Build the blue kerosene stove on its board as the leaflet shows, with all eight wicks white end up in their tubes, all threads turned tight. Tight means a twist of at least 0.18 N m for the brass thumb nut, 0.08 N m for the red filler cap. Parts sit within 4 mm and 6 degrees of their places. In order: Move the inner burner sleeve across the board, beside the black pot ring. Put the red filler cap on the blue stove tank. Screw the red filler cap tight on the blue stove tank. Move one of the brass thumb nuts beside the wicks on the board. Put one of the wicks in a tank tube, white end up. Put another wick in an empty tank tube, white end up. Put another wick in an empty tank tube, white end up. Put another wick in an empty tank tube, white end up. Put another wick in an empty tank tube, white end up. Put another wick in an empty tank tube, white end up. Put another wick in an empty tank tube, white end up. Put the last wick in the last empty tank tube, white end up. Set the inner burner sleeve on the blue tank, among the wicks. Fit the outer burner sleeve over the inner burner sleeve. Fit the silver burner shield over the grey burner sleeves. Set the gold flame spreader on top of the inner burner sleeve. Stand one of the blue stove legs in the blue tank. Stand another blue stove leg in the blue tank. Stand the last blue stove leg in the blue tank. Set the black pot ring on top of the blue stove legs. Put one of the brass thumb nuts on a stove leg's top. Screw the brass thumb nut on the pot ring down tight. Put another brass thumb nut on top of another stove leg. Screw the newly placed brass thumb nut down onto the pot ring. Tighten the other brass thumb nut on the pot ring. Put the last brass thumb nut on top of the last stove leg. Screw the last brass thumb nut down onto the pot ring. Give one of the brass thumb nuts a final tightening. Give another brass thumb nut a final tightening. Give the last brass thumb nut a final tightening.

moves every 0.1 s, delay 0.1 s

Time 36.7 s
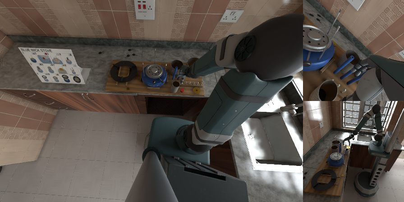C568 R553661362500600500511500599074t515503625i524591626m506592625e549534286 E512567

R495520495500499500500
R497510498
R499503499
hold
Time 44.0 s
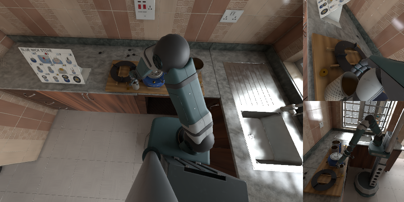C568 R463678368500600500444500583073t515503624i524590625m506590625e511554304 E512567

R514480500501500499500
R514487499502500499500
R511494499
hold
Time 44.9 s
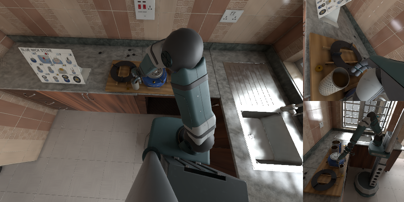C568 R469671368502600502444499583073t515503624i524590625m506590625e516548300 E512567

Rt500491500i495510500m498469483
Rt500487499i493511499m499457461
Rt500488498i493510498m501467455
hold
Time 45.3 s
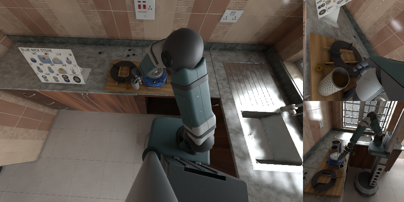C568 R469671368502600502444499583069t515492624i518601625m505552599e516548300 E512567

Rt500497499
Rm500499495
hold
Rm500500498
hold
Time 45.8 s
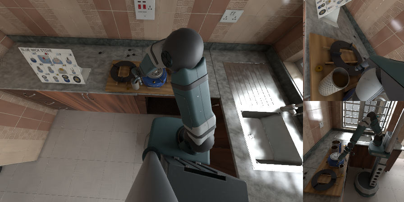C568 R469671368502600502444499583072t515488623i515606624m506544575e516548300 E512567

hold
R509500499501499499500t500514502i500493502
R519500498503498498500t500517502i500488502
R529500496505497496500t500516501
R535500496505497495500t500511500i500488500
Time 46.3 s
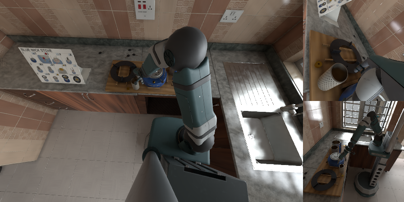C568 R474670368504600506442498582054t515501625i515597626m506544574e517547300 E512567

R537500496506497495500t500511500i500490500
R537500496506498495500t500513500i500490500
R537500496505498495500t500506500i500489500
R536500496505498494500t500503500i500489500
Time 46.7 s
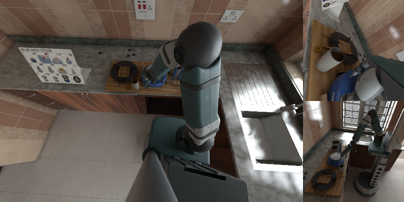C568 R489670366511598514439495579034t515515625i515584626m506544574e523544298 E512567

R536500497505498494500t500502500i500496500
R536500497505498494500i500496500
R535500496504499494500t500503500
R535500496504499494500i500494499
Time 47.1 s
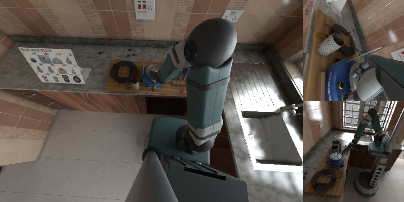C568 R506670364519596522436495577027t515517625i515576626m506544574e530541297 E512567

R535500497504499493500t500500499i500498500
R535500497504499493500t500501500i499500500
R534500497504500494500i500502500
R534500497504500494500
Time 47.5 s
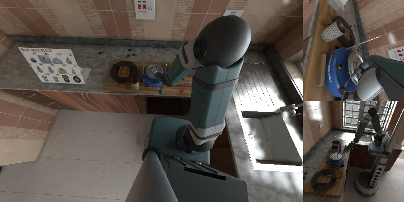C568 R518670363527592527435496576026t515518624i515574626m506544574e533540296 E512567

R534500497504500493500
R534500497504500493500
R534501497503501493500
R534502497503501493500
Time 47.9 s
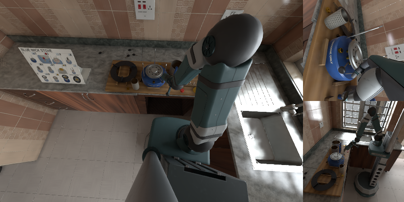C568 R532670361536588533435498576025t515519625i515575625m506544574e538539296 E512567

R534505496503502493500
R536509495503503494500
R538518494502505494500
R539527493501506495500
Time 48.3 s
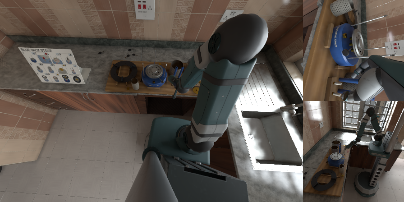C568 R546673360544583535438501578025t515519625i515575625m506544574e543541299 E512567

R536534493501507497500
R531534493500508499500
R523528494500506500500
R516519495500504500500
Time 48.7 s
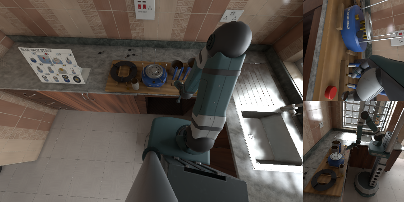C568 R560686356550581530446502584025t515519625i515575625m506544574e550551312 E512567

R509510497
hold
R501500500500500500500
hold
R500501500
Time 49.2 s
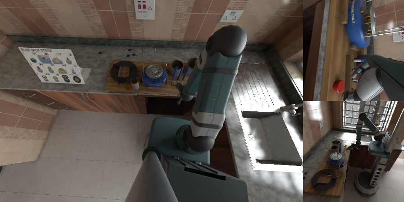C568 R563690355551581529448502585025t515519625i515575625m506544574e553556317 E512567

R502505501
R504511502500501500500
R505516502
R505518502500501500500
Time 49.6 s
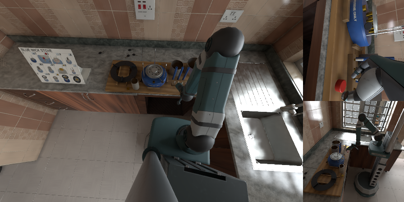C568 R564693356552581528449503586025t515519625i515575625m506544574e554558319 E512567

R505516502500501500500
R504512501500501500500
R502506500
R501502499
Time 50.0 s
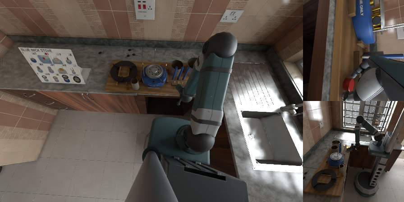C568 R566699357552581528450502587025t515519625i515575625m506544574e556565324 E512567

hold
R500501500i500499500
Rt500506500i500495500
hold
hold
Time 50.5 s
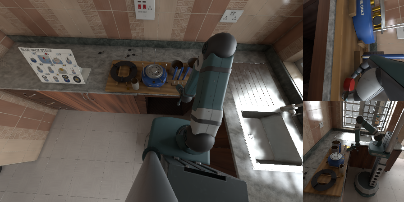C568 R565699357552581528450502587023t515521625i515575625m506544574e556566324 E512567

Rt500505500i500494500
Rt500505500
R502501499t500505500i500494500
Rt500505500i501493500
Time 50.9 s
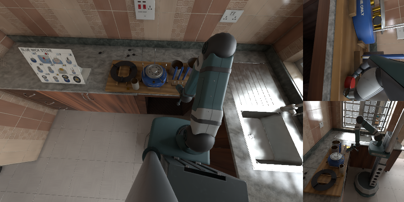C568 R566699357552581528450502587015t515528625i514572626m506544574e556566324 E512567

Rt500500499i501497500
Rt500503499i501493499m500500499
R501501500t500506498i501491498m500500497
R500500500
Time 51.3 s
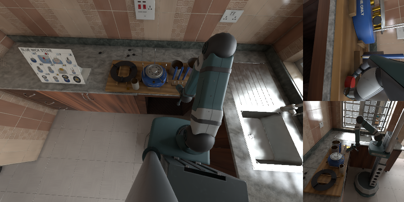C568 R566699357552581528450502587014t515529624i514572626m506544573e556566324 E512567

R497493501500499500500i501491498m500500497
R491483502500497500500i501493499m500500497
R482472505500495500500t501504499i501495499m500500497
R475465507500493500500m500500497
